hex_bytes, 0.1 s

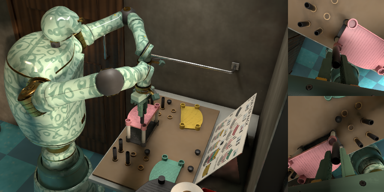R 6 893 1110, -1 100 -1, -61 -2 -79, 17. L 16 891 1309, 2 100 0, -13 0 -99, 17. Base. Camera 1114, 1 59 81, 100 -2 0

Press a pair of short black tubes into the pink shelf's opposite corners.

7FE7F1806800800800FF47F3814806800800800FFF800800800
